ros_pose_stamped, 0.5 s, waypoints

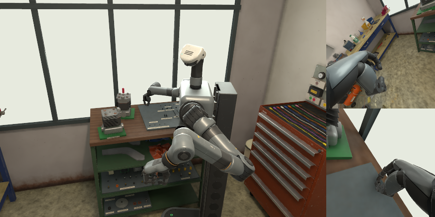R 412 -791 29, -1 -1 -100, 72 -70 0, 0, tips 16 35 123, 25 60 124, 6 44 73, -13 40 64. L 220 510 284, 0 0 -100, -98 19 0, 10, tips 18 -28 107, 26 -65 109, 6 -44 75, -13 -40 67. Camera 154 1247 957, 5 -90 -43, -100 -6 2
right_pose: {position: {x: 0.4117, y: -0.7908, z: 0.0289}, orientation: {x: 0.921, y: 0.390, z: -0.008, w: 0.002}}
right_gripper: {position: 0.0003}
right_thumb: {thumb_x: 0.0157, thumb_y: 0.0351, thumb_z: 0.1230}
right_index: {index_x: 0.0247, index_y: 0.0600, index_z: 0.1243}
right_middle: {middle_x: 0.0056, middle_y: 0.0437, middle_z: 0.0725}
right_ring: {ring_x: -0.0132, ring_y: 0.0403, ring_z: 0.0642}
left_pose: {position: {x: 0.2198, y: 0.5103, z: 0.2843}, orientation: {x: 0.635, y: -0.773, z: 0.001, w: 0.001}}
left_gripper: {position: 0.0101}
left_thumb: {thumb_x: 0.0176, thumb_y: -0.0278, thumb_z: 0.1074}
left_index: {index_x: 0.0256, index_y: -0.0650, index_z: 0.1090}
left_middle: {middle_x: 0.0056, middle_y: -0.0438, middle_z: 0.0746}
left_ring: {ring_x: -0.0131, ring_y: -0.0403, ring_z: 0.0667}

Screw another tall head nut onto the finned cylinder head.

right_pose: {position: {x: 0.4115, y: -0.7902, z: 0.0292}, orientation: {x: 0.921, y: 0.390, z: -0.008, w: 0.002}}
right_gripper: {position: 0.0000}
right_thumb: {thumb_x: 0.0176, thumb_y: 0.0445, thumb_z: 0.1200}
right_index: {index_x: 0.0237, index_y: 0.0520, index_z: 0.1216}
right_middle: {middle_x: 0.0056, middle_y: 0.0438, middle_z: 0.0663}
right_ring: {ring_x: -0.0132, ring_y: 0.0404, ring_z: 0.0580}
left_pose: {position: {x: 0.2201, y: 0.5109, z: 0.2836}, orientation: {x: 0.634, y: -0.773, z: 0.001, w: 0.001}}
left_gripper: {position: 0.0103}
left_thumb: {thumb_x: 0.0176, thumb_y: -0.0276, thumb_z: 0.1075}
left_index: {index_x: 0.0254, index_y: -0.0651, index_z: 0.1087}
left_middle: {middle_x: 0.0056, middle_y: -0.0439, middle_z: 0.0742}
left_ring: {ring_x: -0.0131, ring_y: -0.0402, ring_z: 0.0668}
